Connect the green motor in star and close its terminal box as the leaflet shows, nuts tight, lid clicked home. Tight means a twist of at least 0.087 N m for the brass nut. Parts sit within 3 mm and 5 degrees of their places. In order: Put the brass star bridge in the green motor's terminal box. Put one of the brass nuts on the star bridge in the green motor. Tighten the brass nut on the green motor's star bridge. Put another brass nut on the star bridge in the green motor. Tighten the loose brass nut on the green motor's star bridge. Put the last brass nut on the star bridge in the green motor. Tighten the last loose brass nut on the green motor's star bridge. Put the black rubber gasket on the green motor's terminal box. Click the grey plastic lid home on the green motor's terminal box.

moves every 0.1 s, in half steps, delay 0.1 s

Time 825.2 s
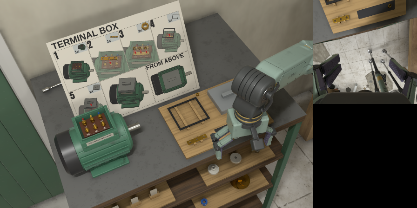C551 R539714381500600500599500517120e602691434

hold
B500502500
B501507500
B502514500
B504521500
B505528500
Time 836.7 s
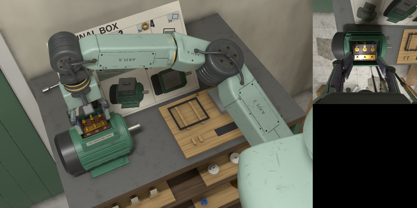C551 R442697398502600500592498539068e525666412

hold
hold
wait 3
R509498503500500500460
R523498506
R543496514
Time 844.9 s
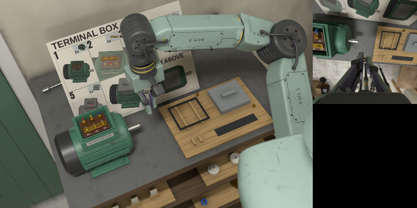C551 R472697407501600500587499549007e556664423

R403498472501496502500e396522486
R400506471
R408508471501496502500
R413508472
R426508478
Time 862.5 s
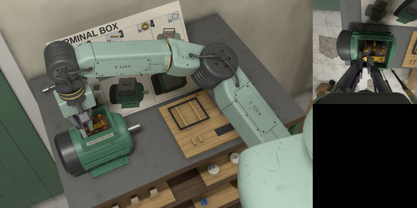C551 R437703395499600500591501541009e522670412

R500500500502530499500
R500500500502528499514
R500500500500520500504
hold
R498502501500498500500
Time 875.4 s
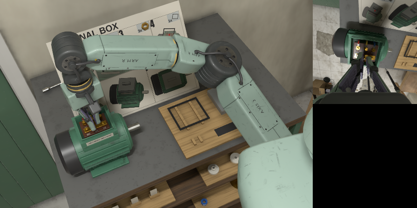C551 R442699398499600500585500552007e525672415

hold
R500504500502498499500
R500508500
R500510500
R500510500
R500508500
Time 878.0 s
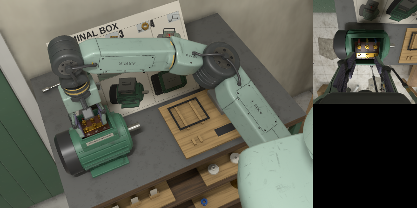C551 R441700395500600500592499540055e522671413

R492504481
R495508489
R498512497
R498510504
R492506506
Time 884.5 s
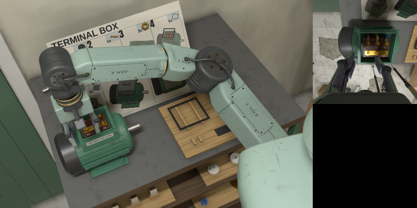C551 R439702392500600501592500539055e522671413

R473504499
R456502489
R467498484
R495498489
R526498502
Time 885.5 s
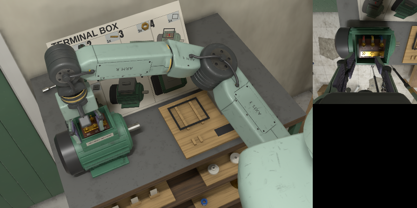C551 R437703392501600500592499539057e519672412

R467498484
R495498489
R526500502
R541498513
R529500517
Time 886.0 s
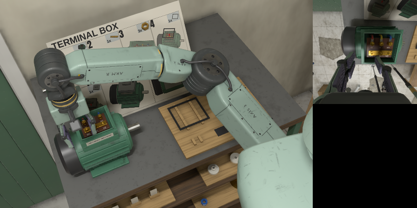C551 R437702391500600501592499539055e520671412

R502502511
R473504499
R456502489
R467498484
R495498489
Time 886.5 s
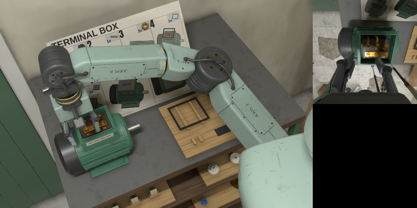C551 R434702391501600500592499539055e516672409

R526500502
R541498513
R531498513
hold
hold
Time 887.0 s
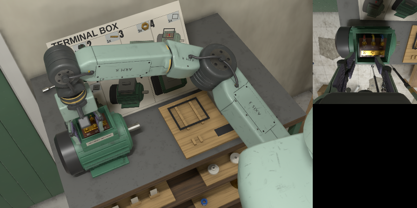C551 R439702392500600500592500539055e522671413

hold
R498502504
R492504506
R473504499
R459502489
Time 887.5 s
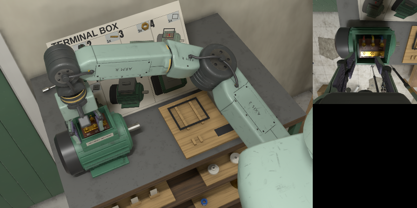C551 R438703393500600500592499540055e519672412

R467498484
R495498489
R526498502
R541498513
R529500517
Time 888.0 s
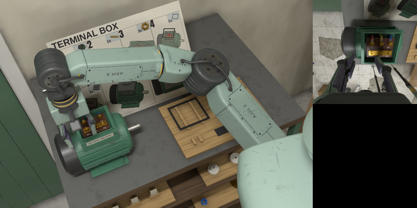C551 R438702391500600501592500539055e520672412

R502504511
R473504499
R458502488
R467498484
R495496489
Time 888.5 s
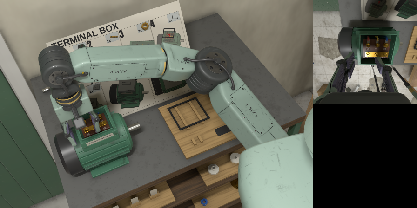C551 R433703390501600500592499539055e516672409

R526496502
R541498513
R529502517
R505504511
R483502500
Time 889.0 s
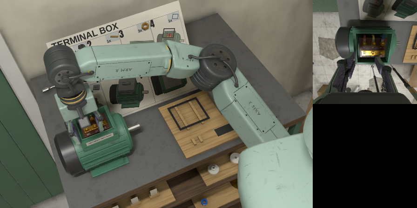C551 R439702393500600501592500539055e521672413

R474502491
R479500490
hold
R502498503
R521494510
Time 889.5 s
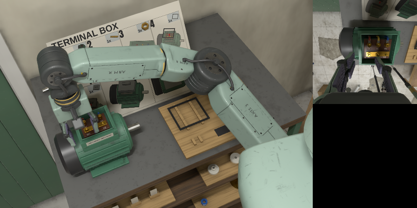C551 R435703391501600500592499539055e518672411

R521486512
R510484510500498500460
R506490508500496500460
R511496512500494500460
R515498514
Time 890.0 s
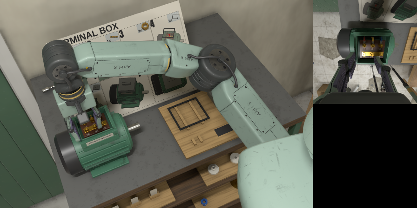C551 R439700394500600501591500542041e522671413

R513500513500498500500
R513500513
R513500513
hold
R502500503
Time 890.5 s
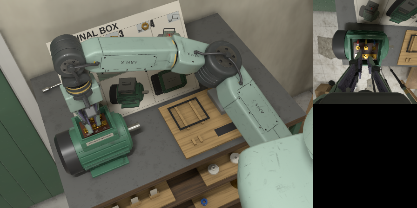C551 R443700397500600501590500543014e525671415

hold
hold
hold
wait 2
R500504500
R500510500500498500500
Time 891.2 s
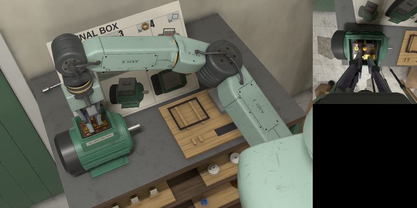C551 R443700398500600501590500543014e525671415

R501512502
R500510500
R500508500
R500508500
R500506500
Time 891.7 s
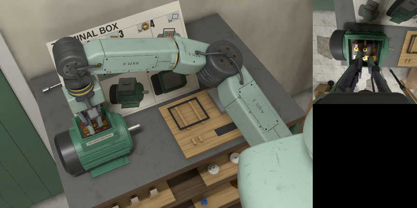C551 R443702398500600501590500543014e525672416

hold
R500502500500500500486
hold
R500502500
hold
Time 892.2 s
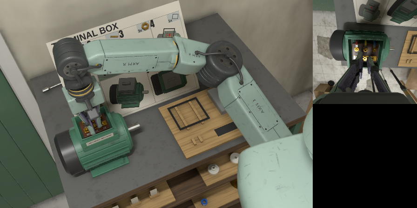C551 R442703397500600500590500543010e525672416

hold
hold
R503502501500504500500
R501502502500516500500
R500502500499532498500
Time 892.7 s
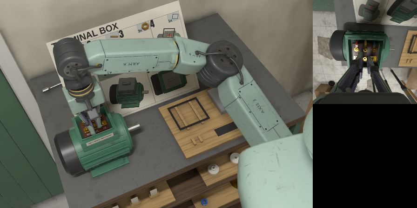C551 R442703397499600500592501539009e526672416

R500502500499540498500
R500502500502538499500
R502502499502524499500
R503500501500510500500
hold
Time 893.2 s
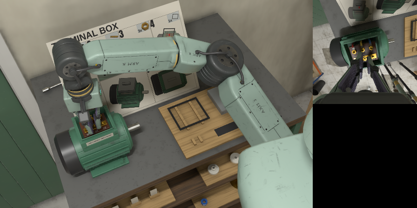C551 R442703397500600500599500516009e526671415

hold
R502500499499502498515
R502500499499502498504
R503498501
R500496500
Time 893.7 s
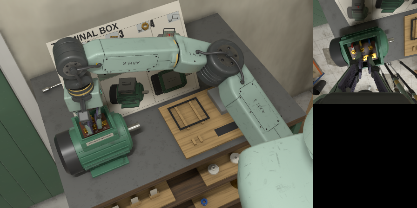C551 R442703397500600500599500515013e526671416

R500488500
R500478500
R500480500
R500490500
hold
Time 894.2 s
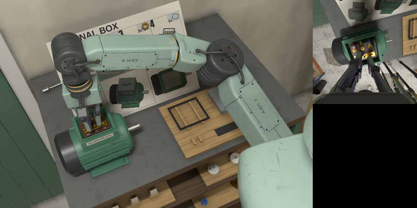C551 R442699397500600500599500515014e525669414

hold
R507500503500504500514
R515498507502508499500
R528496512500518500500
R540492516500526500500
R552490523500532500500
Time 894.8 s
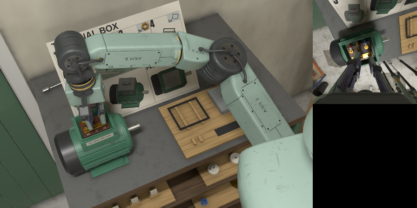C551 R447699399500600500600500505028e531668417

R560488524500536500500
R561488526500538500500
R561488526499538498500
R561490526499538498500
R560492524499536498500e558496514
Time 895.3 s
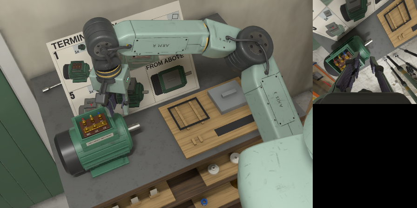C551 R464695407500600500595500468028e548664421

R560496524499538498500e554510519
R560500524500538500500e555510516
R560506524500538500500e563504510
R561512521499536498500e564498505
R560518520499538498500
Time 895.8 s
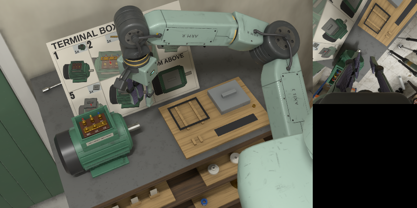C551 R479695412499600500580501440028e565665425

R561522519499538498500
R560524517499538498500
R559524518500538500500
R560524520500538500500
R561522519499538498500
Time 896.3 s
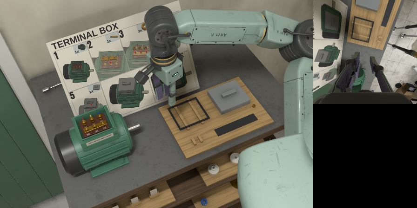C551 R497702418500600500551500414028e584666424

R561522519499538498500
R559524518499536498500e559520494
R561526519500538500500e556536500
R560524520500538500500e556530493
R561524519501538497500e561516482
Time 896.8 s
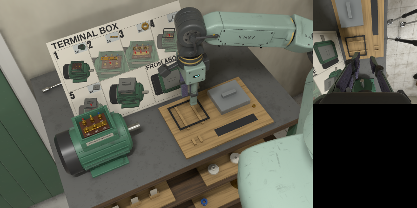C551 R512708422500600500521500402028e601672422

R560522517501538497500
R561524519500538500500
R560524520500536500500
R561524519499538498500
R560524517499538498500
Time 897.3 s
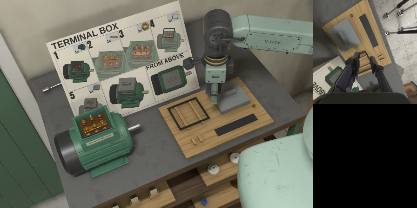C551 R528715427500600500486500401028e617674414

R559524518500538500500
R559522518500536500500
R560522517500538500500
R560524517500538500500
R561524519500538500500
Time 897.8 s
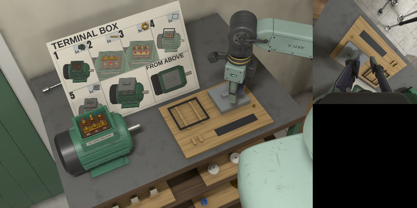C551 R544721432500600500452499412028e630677404

R559524518499538498500
R550526516501536497500
R542530512502534499500
R527532508500528500500
R513532505500522500500
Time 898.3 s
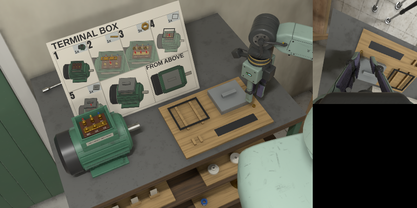C551 R558729436500600500426499433028e638680395

R504524502502516499500
R502516499500510500500
R500506500500504500500
hold
hold
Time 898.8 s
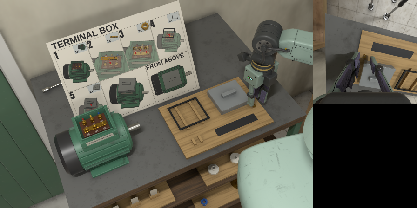C551 R559733437500600500419500441028e638680395

hold
hold
R501510502500502500487
R501520502
R501524502500502500500
R500522500
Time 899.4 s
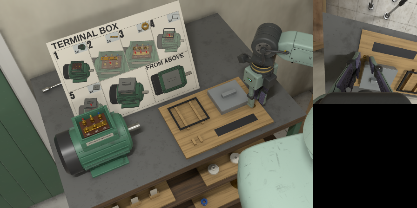C551 R559736437500600500418500442017e639681395

R500522500
R500518500
hold
R500502500
R500500500502500499492
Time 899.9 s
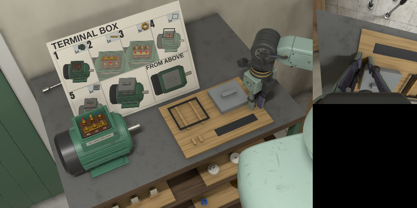C551 R559740437500600500418500442015e639683395

hold
hold
hold
hold
hold
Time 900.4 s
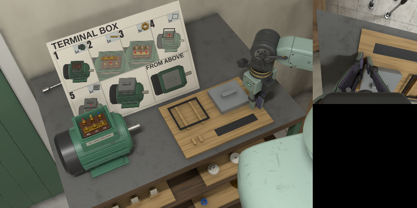C551 R559740437500600500418501442007e639682395

hold
R500494500
R500486500
R500476500
R500472500
R500476500
R500484500
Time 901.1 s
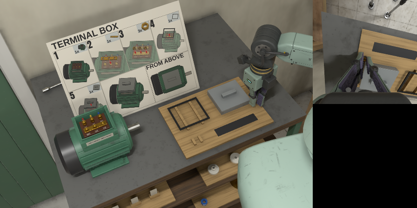C551 R559735437500600500418500442007e638680395

hold
hold
hold
R496496501500498500500
R492490498500492500500
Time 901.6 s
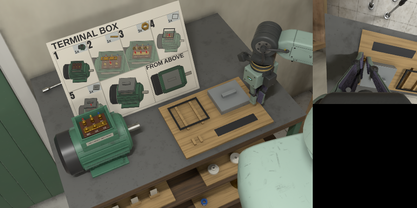C551 R559733437500600500419500442007e638679395

R484482494500482500500
R474476491500474500500
R467470491500468500500
R463466489498464501500
R460468488498462501500
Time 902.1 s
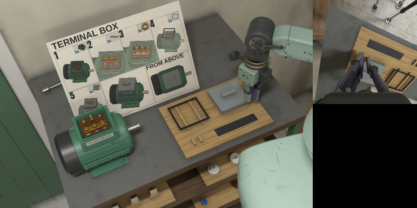C551 R551726435500600500436500424007e634678400

R458472488500462500500
R455476487500462500500
R453480484500462500500
R453482484500464500500
R451482485500462500500
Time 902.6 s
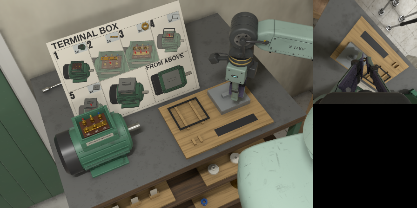C551 R539720431500600500466500406007e625677408

R452482487500462500500
R451482485500462500500
R451482485500464500500
R451482485500464500500
R454484486498462501500
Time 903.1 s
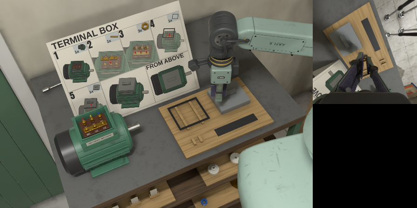C551 R525714426501600500504500400007e613675417

R454484486499462503500
R454482486501462502500
R451482485500464500500
R451482485500464500500
R451482485500462500500
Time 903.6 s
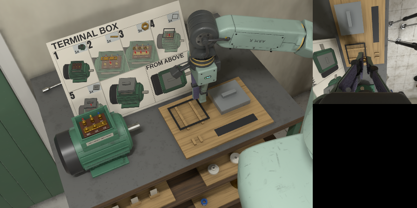C551 R513710423500600500535500406007e600675423

R451482485500462500500
R452482487500462500500
R454484486501462502500
R454482486501464502500
R453482484500464500500
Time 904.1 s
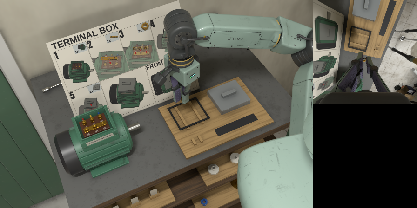C551 R499705419500600500568500427007e585674428

R451482485500462500500
R451482485500462500500
R454482486500464500500
R451482485501462502500
R451484485501462502500
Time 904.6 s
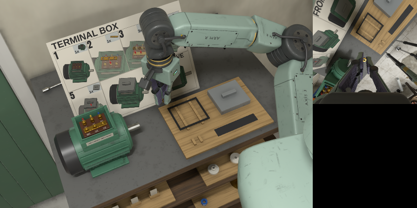C551 R487700415500600500588500453007e569673429

R453484484500462500500
R453486484500464500500
R450488484500462500500
R450492484500462500500
R451496482501464502500
